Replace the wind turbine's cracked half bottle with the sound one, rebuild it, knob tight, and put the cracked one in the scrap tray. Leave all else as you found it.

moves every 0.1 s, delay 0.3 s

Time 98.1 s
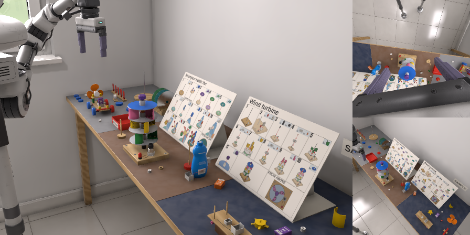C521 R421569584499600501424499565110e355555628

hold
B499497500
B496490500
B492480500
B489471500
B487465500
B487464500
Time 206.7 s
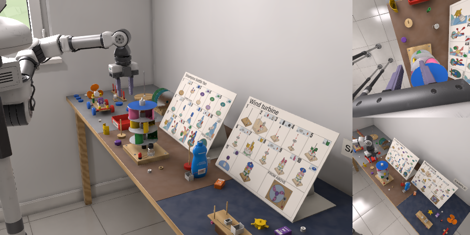C521 R442619618500600500585500552040e352573618

R491555505500495500500e491528505
R494554503500496500500
R497553502
R498548501500499500503
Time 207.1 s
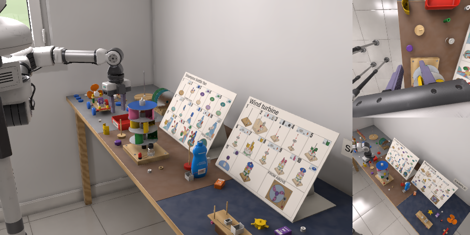C521 R434640623500600500576500565040e343581618

R499537500
R499525499
R500512500
hold
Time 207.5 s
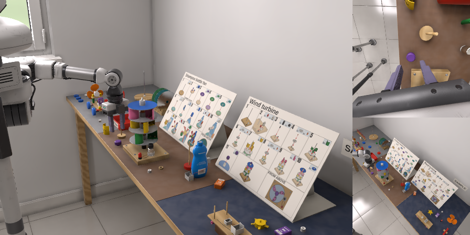C521 R433661624500600500573500568043e342592620

hold
hold
hold
hold
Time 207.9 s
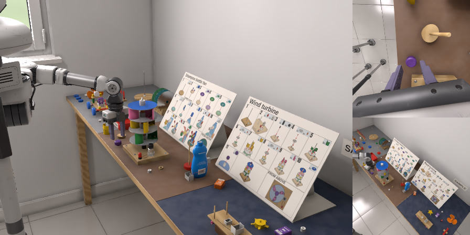C521 R432668624500600500573500568043e343595621

R500505500
R500510500
R500515500
R500517500
R500515500
R500511499
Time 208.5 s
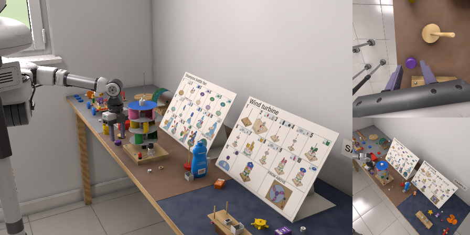C521 R432670624499600500573500568043e343596621

R500506500
hold
hold
R500501500500499500482
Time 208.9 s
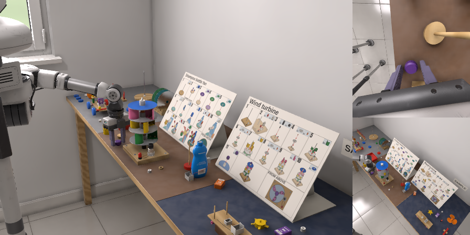C521 R432676624500600500573501568043e343599621

hold
hold
hold
hold
hold
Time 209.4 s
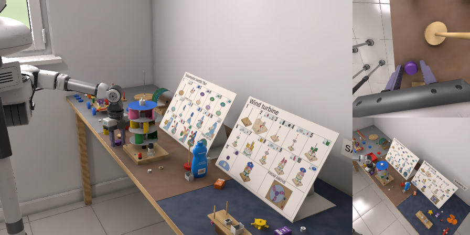C521 R432677624500600500573500569043e343600621

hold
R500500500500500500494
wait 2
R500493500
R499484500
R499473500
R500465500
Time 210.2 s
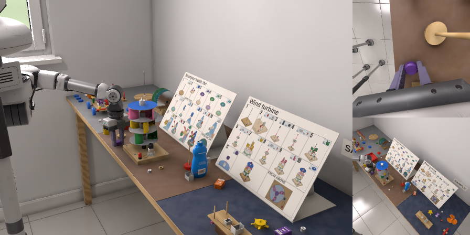C521 R432677624500600500573500569029e343600621

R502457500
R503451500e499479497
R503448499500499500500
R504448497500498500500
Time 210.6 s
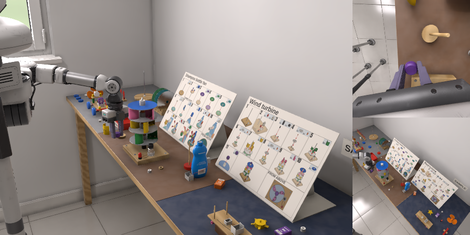C521 R432665624500600500573500569029e342594621

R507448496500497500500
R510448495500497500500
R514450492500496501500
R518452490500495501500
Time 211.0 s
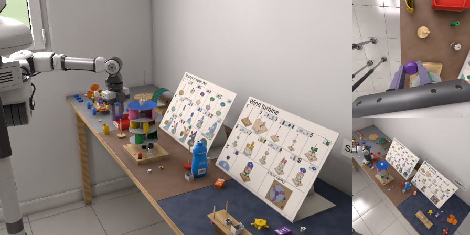C521 R434643623500600500571500570029e342585619

R523456486500493500500
R528461483500491500500
R535469479500489500500e537481495
R539476477500488501500e541485495
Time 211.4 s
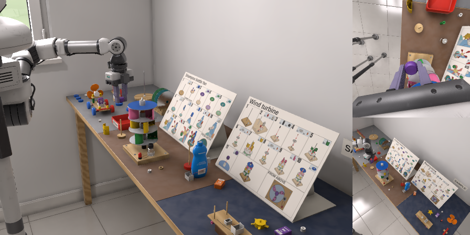C521 R440623619499600500567500574029e348574617

R538484477500489500500
R533491480500490500500
R522501486500493500500
R512507492500496500500
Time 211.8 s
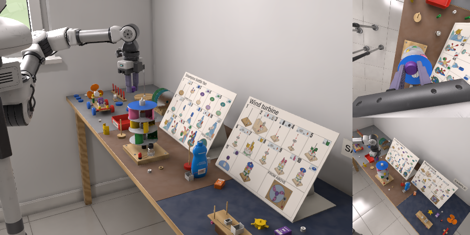C521 R455610610499600500555500584029e363565615

R504507497
R501503499
hold
hold
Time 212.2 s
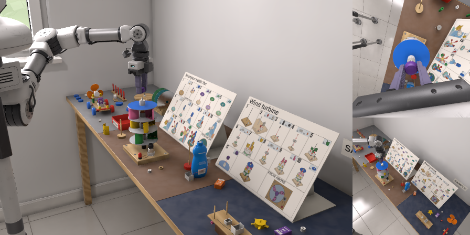C521 R463611605499600500547500588029e373563613

R500502500500497500500
R500504500500494500500
R500506500500493500500
R500506500500493500500
R500507500500495500500
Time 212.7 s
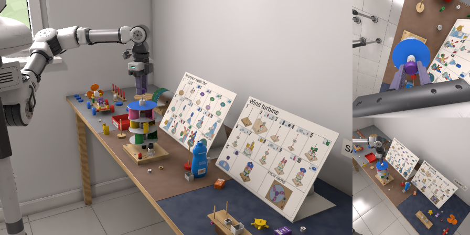C521 R463612605499600500545500590029e373563613

R500508500500497500500
R500508500
R500507500
R500505500
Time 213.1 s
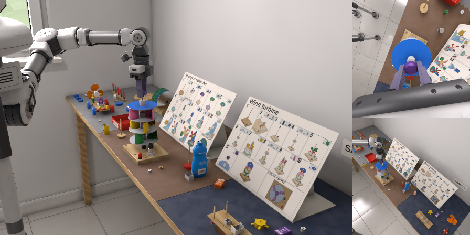C521 R463614605499600500537500593029e373563613

R500503500
R500502500
hold
hold
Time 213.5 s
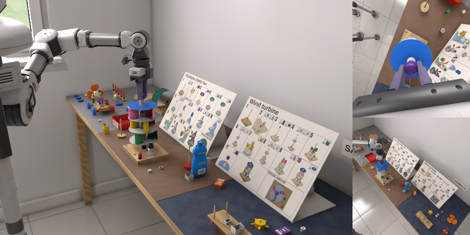C521 R463617605499600500536500593029e373564614

R500502500500507500500
R500502500500514500500
R500502500500523500500
R500502500500531500500
R500502500500543500500
R500502500500554500500e503520508
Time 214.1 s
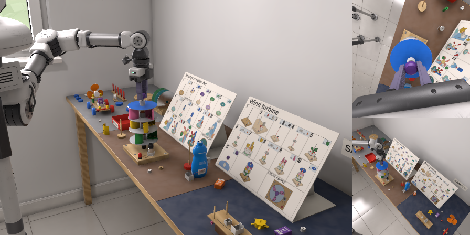C521 R463617605499600500545500590029e373565614

R500502500500560500500
R500502500500561500500
R500502500500561500500
R500501501500561500500
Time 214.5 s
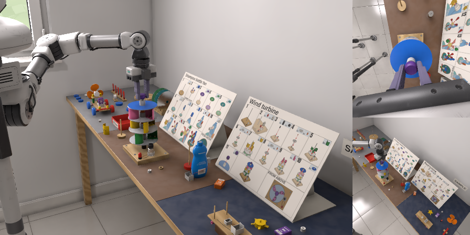C521 R463617605499600500580500560029e374570616

R500501501500561500500
R500501501500561500500e501507502
R500501501500561500500
R500501501500561500500e501503501
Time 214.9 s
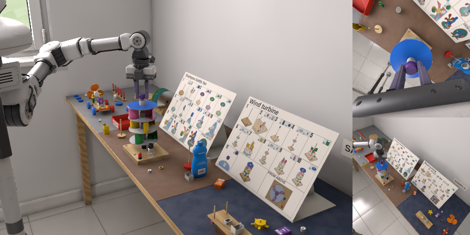C521 R463617605499600501598501480029e375577619

R501501501500561500500e500496499
R501501501500561500500
R501501501500561500500e501501500
R501501501500561500500e500499500
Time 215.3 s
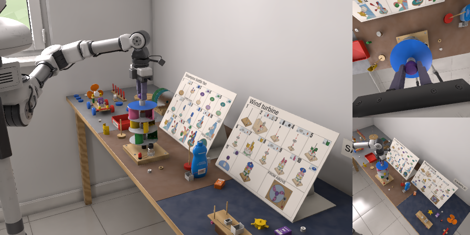C521 R462617605499600500539501408029e375580620

R501501501500561500500
R501501501500561500500e500497499
R501501500500560500500
R502501500500560500500e502502500
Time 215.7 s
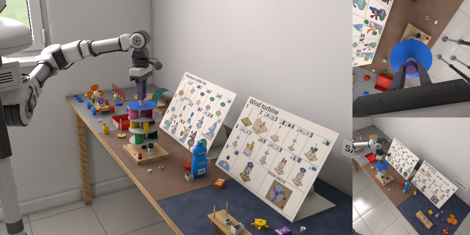C521 R462617605499600500456500410029e375579619

R502501500500561500500e501497499
R501501500500561500500
R501501500500560500500e502504501
R501501500500560500500e500499500
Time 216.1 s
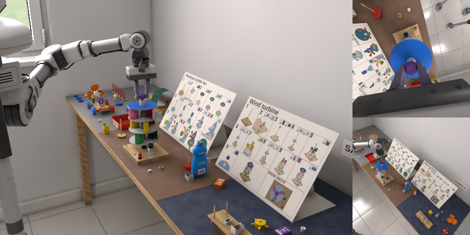C521 R463617605499600500403499474029e376580620

R501501499500561500500
R501501499500561500500
R501501499500561500500
R501501499500556500500
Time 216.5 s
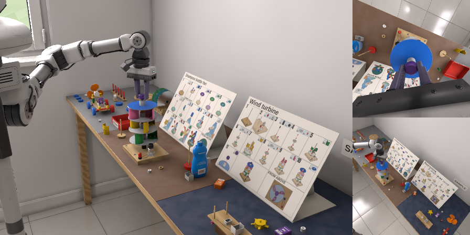C521 R463617605499600500417499556029e376579620

R501501499500537500500
hold
hold
hold
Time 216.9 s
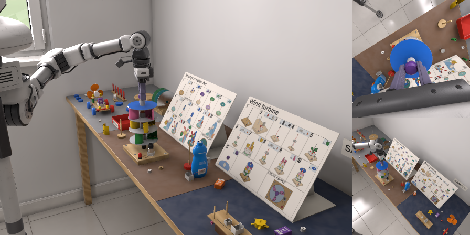C521 R463617605499600500486499599029e377584620

R501501499500500500510
R501501499500500500507
hold
hold
hold
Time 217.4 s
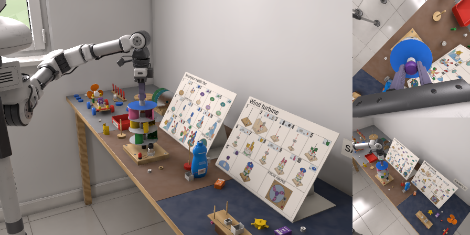C521 R463617605499600500500500600029e377584621

hold
R499499500500486500500e494482496
R499499501500462500500e491471493
R499498501500444500500
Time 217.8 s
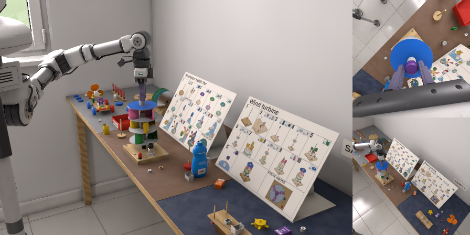C521 R463617605499600500500500600036e378585621

R500499500500438500500
R501500501500437500500e497489497
R500500501500436500500
R500500500500436500500
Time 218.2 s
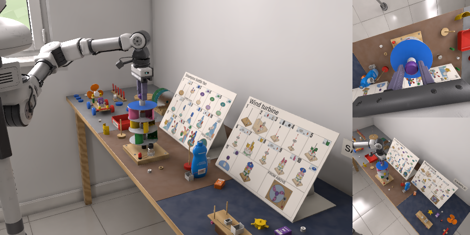C521 R463617605499600500447499585036e375576619

R499500500500437500500e497487495
R500500500501437500500e499497499
R500500501500437500500e499502501
R500500500500437499500e500503501
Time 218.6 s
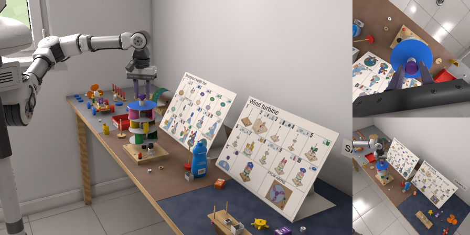C521 R463617605499600500401499511036e374571617

R500500500500436500500e499501500
R500500500500436500500e499497499
R500500500500436500500e500500500
R499500500501437500500e499499500
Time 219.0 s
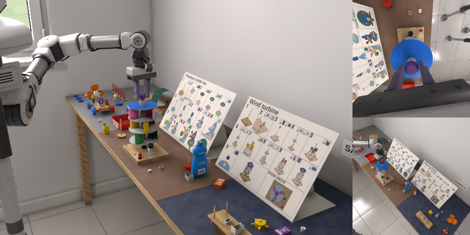C521 R463617605499600500422499438036e374570616

R500500500500437500500e500503501
R500500500500437500500e499499500
R500500500500436500500e500503501
R499500500501436500500
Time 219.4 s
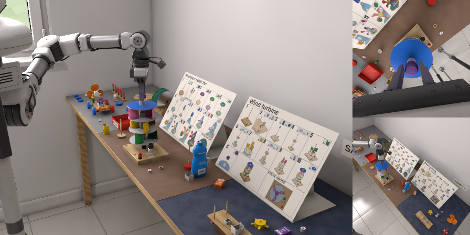C521 R463617605499600501511501401036e374570616

R500500499500437500500e500501500
R500500499500437500500e500499500
R501500500500437500500e501505502
R500500500500450500489e500502501
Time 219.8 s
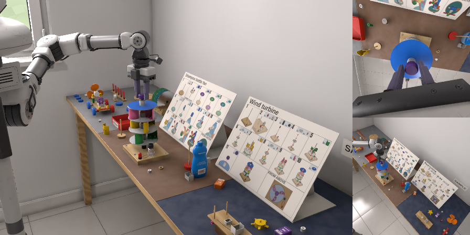C521 R463617605499600501585501447036e373569616

R500500500500473500500
hold
hold
hold
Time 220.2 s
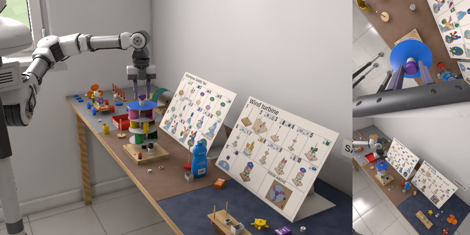C521 R463617605499600500598501520035e374570617

R500500500500500500494
R500500500500514500500
R500500500500538500500
R500500500500556500500
R500500500500562500500
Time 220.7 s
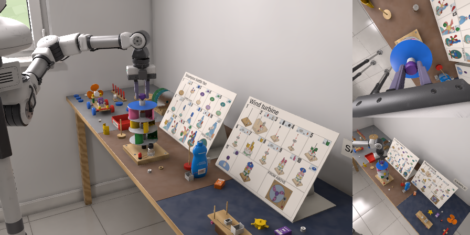C521 R463617605499600500598501522029e373570616

R500500500500563500500e505520506
R500500500500563500500
R500500500500564500500e501504501
R500500500500564500500
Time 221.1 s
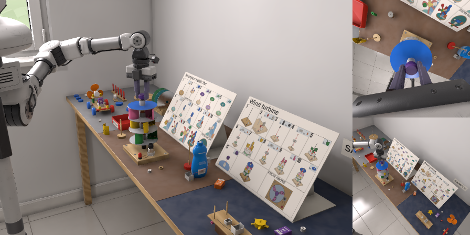C521 R463617605499600500585501448029e374575618

R500500500500564500500e501497499
R500500501500563500500e500497499
R501500500500563500500
R501500501500563500500e499499500
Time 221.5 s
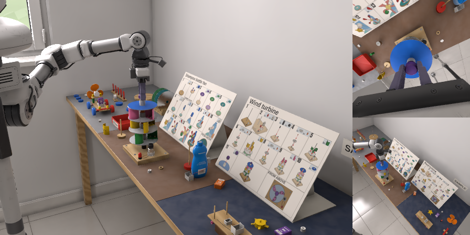C521 R463617605499600500512501401029e375579619

R501500500500564500500
R501500500500564500500e500499500
R501500500500564500500e500497499
R501500500500563500500
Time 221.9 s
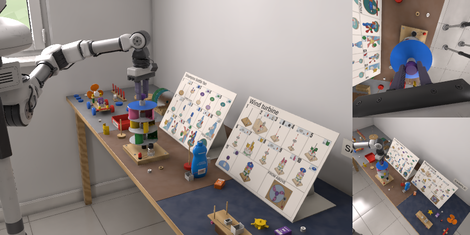C521 R463617605499600500439500421029e376579619

R501500500500563500500e500498499
R501500500500564500500e501497499
R501500500500564500500
R501500500500563500500e501499500
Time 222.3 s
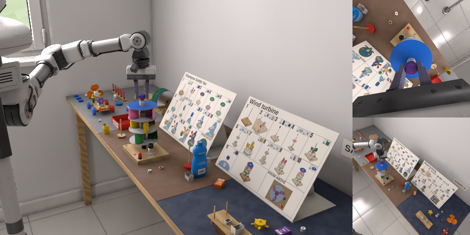C521 R463617605499600501400499509029e376579619

R501500500500563500500
R501500500500564500500
R501500500500551500500
R501500499500526500500
